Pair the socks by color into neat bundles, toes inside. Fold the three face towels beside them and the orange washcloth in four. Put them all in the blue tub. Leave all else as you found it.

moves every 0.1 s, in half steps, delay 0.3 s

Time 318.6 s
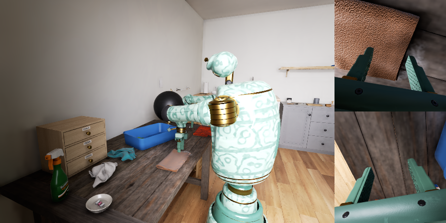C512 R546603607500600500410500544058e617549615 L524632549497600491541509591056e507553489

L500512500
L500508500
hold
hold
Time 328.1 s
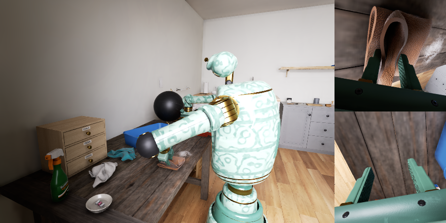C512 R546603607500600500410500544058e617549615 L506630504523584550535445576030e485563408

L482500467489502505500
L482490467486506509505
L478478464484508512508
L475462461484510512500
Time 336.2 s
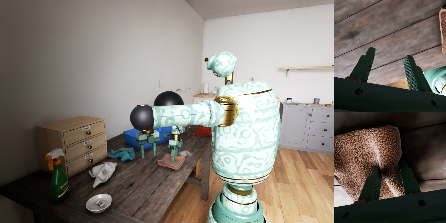C512 R514633523491598482543520588028e564577589 L478607475500600500588500547051e482537405

R504504503501500497497
hold
R502506504502500499496
hold
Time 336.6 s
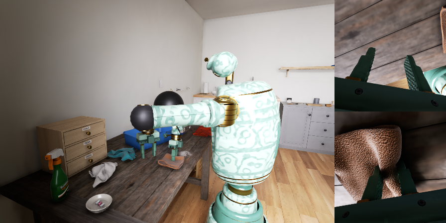C512 R514633523491598482543520588023e564577589 L478607475500600500588500547051e482537405

R503506501502500499496
hold
R502506504502500499496
hold
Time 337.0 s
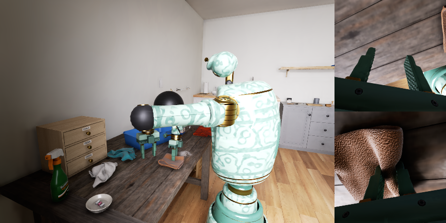C512 R514633523491598482543520588019e564577589 L478607475500600500588500547051e482537405

R504506503502502499496
hold
R502506504501500497496
hold
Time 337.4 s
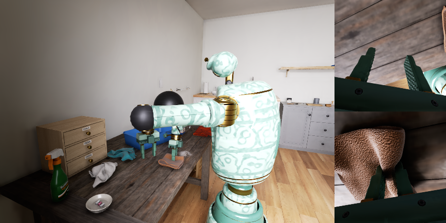C512 R514633523491598482543520588017e564577589 L478607475500600500588500547051e482537405

R503506501502500499505
hold
hold
hold
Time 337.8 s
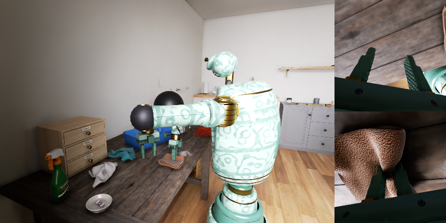C512 R514633523491598482543520588015e564577589 L478607475500600500588500547051e482537405

R500494500
R497484495498500501500
R495474494496500502505
R495466494496500502500
R496462495496500502500
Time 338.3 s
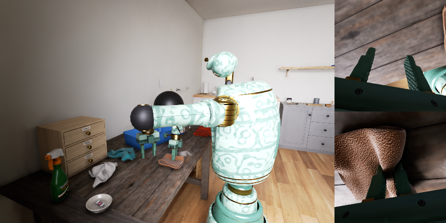C512 R513632523491598482543520588015e563576589 L478607475500600500588500547051e482537405

R496460497496500502500
R496456502496502500500
R494448505
R491442509
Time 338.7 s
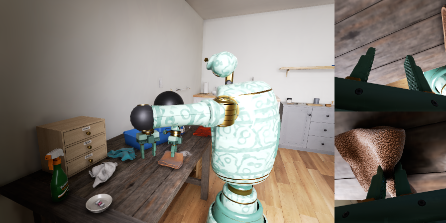C512 R512625522489597479543523587015e562572590 L478607475500600500588500547051e482537405

R487438510498502501500
R486436513e494464510
R486438518499504498500e493464508
R484444518499504498500
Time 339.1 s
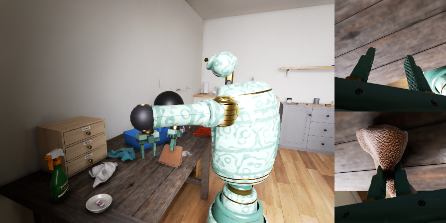C512 R511613523489597478544525586015e560564593 L478607475500600500588500547051e482537405

R484450518
R486454522498504501500
R489460528498508501500
R490464536501510502500
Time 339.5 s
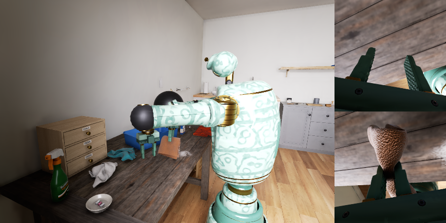C512 R507600527489597477546525585015e558556595 L478607475500600500588500547051e482537405

R492466544503510501500
R495468549501510502500
R495468555500510500500
R497470563500510500500
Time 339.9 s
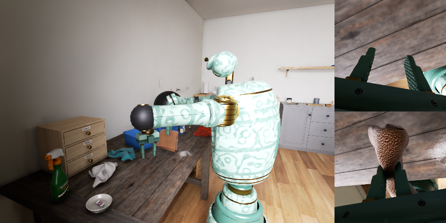C512 R505592534487597478550526583015e561550599 L478607475500600500588500547051e482537405

R499474567501510502500
R501478572501510502500e535492523
R501478577502510499500e537494522
R501482581502510499500
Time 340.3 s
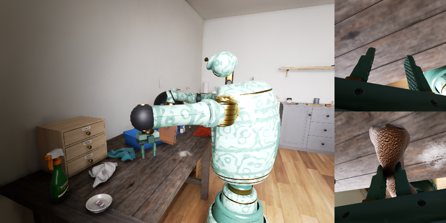C512 R504585547484596479556526579015e568546604 L478607475500600500588500547051e482537405

R502486579501508502500
R504492549
R501498517
R500500500502502499500
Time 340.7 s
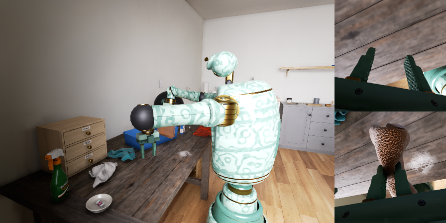C512 R504581564482597481561526575015e576545609 L478607475500600500588500547051e482537405

hold
hold
hold
hold
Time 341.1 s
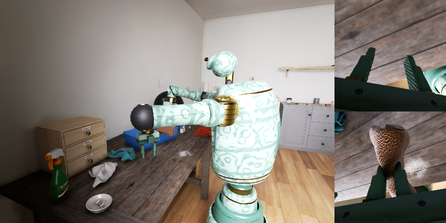C512 R504580568482597481562526574015e577544609 L477607475500600500588500547051e482537405

hold
hold
hold
hold
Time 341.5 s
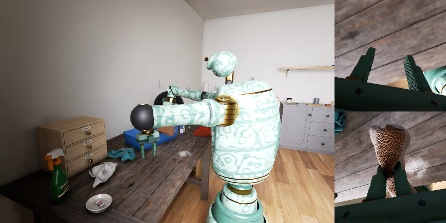C512 R504580568482597482562526574015e577544609 L478607475500600500588500547051e482537405

hold
hold
hold
hold
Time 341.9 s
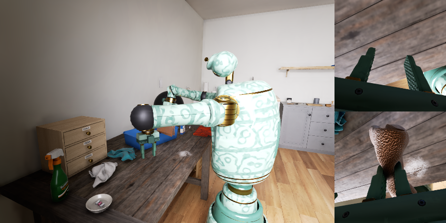C512 R504580568482597482562526574015e577544609 L478607475500600500588500547051e482537405

hold
B502500500
B507500500
B511500500
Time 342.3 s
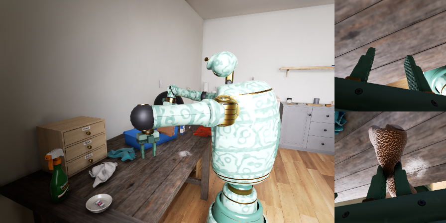C512 R504580568482597482562526574015e577544609 L478607475500600500588500547051e482537405

B515500500
B519500500
B521500500
B521500500
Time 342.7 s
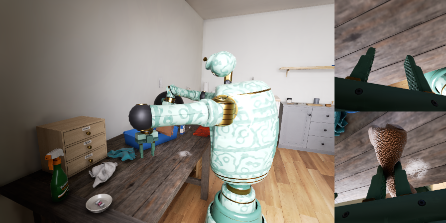C512 R501580570482597482562526574015e573544611 L474607477500600500588500547051e478537407

B520500500
B517500500
B514500500
B511500500
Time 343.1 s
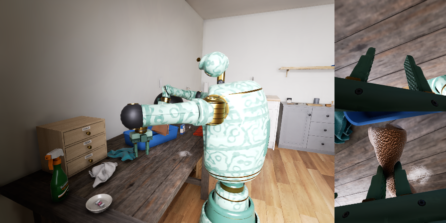C512 R493581574482597481562526574015e565544615 L466607481500600500588500547051e470537411

hold
hold
hold
hold
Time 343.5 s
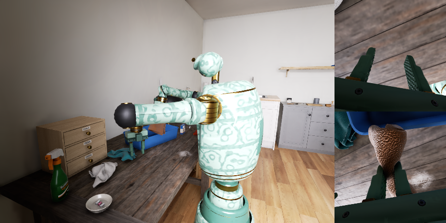C512 R488581576482597481562526574015e561544617 L461607483500600500588500547051e466537413

hold
hold
hold
hold
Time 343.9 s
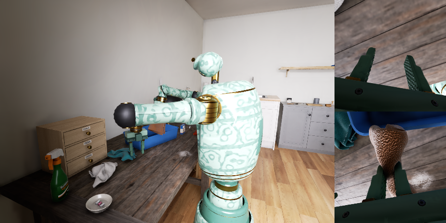C512 R488580576482597482562526574015e561544617 L461607483500600500588500547051e466537413

hold
hold
hold
hold
R499498507
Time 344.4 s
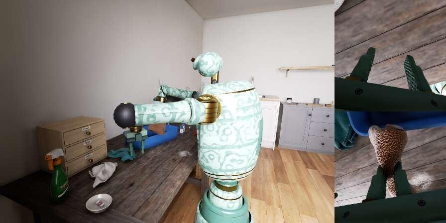C512 R488580576482597482562526574015e561544617 L461607483500600500588500547051e466537413

R483498544500502500500
R468500582500504500500
R463502595499504498500
R465500594500504500500
R468500586501504502500
R471500578500506500500
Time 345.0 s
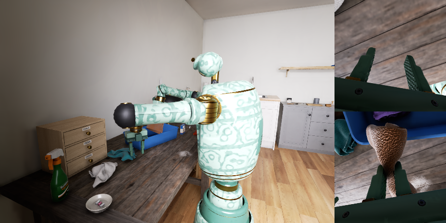C512 R484580588482597481563526573015e560544617 L461607483500600500588500547051e466537413

R475502568
R479502559503504501500
R488502544503504501500
R494504529500504500500
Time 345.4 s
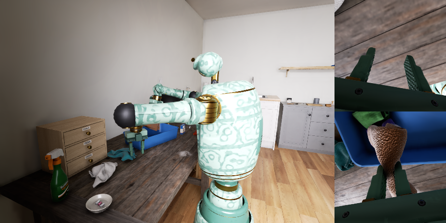C512 R477581606483597481566526571015e556544615 L461607483500600500588500547051e466537413

R497512517498504501500
R501524511499502503500
R503538507499500503500
R502552504497500504500
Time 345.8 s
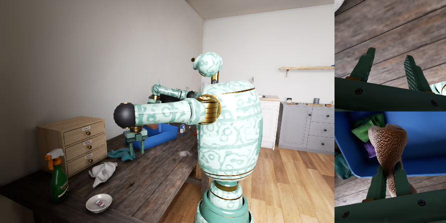C512 R474582615482597481567526569015e554544614 L461607483500600500588500547051e466537413

R501560502
R501562502497500504500
R504558503497500504500
R504554505
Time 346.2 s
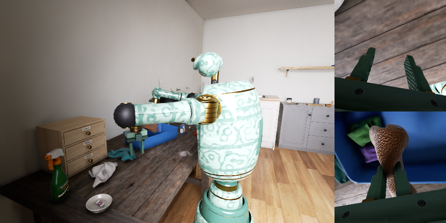C512 R474592616480596480567528568015e556550614 L461607483500600500588500547051e466537413

R508546507498500501500
R509538509
R512534512
R514532511
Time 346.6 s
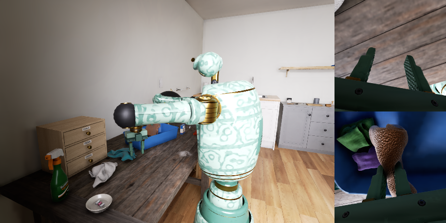C512 R475604617479595478567530568015e557556613 L461607483500600500588500547051e466537413

R515530513
R518530514
R518530516
R517532516504502498500
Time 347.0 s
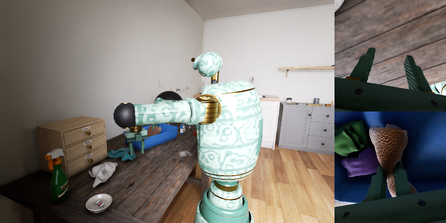C512 R477612620479595478566531568015e559560613 L461607483500600500588500547051e466537413

R518532518
R518532516503500496500
R518530516503500496500
R515528513505500496500
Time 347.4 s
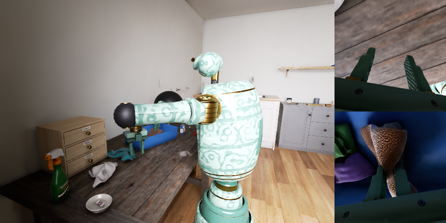C512 R481619623479596480567529568015e561562613 L461607483500600500588500547051e466537413

R512524512505500496500
R511522510505500496500
R511520510505500497500
R509518509505500497500
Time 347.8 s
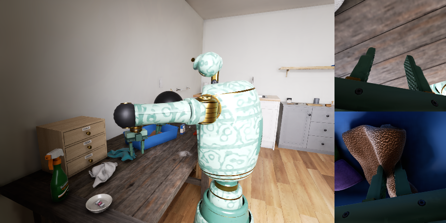C512 R484626627482597482568526569015e562564612 L461607483500600500588500547051e466537413

R509518509505500496500
R508516507505500496500
R507512506505500496500
hold
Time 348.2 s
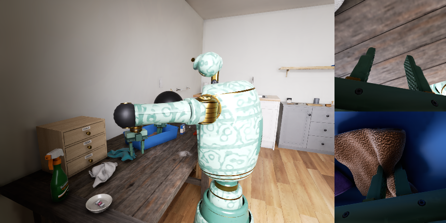C512 R486630629484598485568522570015e561566612 L461607483500600500588500547051e466537413

hold
R512504506
R518498509
R518498509
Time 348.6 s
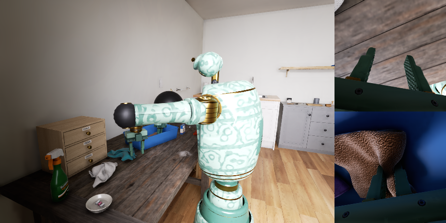C512 R487631629486598486569520570015e561566612 L461607483500600500588500547051e466537413

R512496506499500498508
R506496504
R504496503500500500511
hold
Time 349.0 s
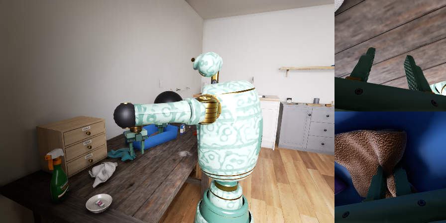C512 R489630631486598486569519570015e564565613 L461607483500600500588500547051e466537413

R502498499502500499514
hold
R500498500500500500513
R500498500
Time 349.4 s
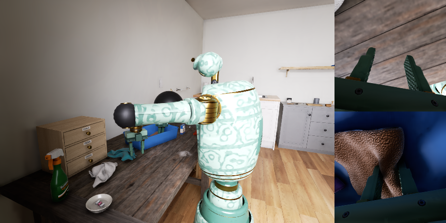C512 R490630631486598486569519570040e564565613 L461607483500600500588500547051e466537413

hold
hold
hold
R500480500502500499500
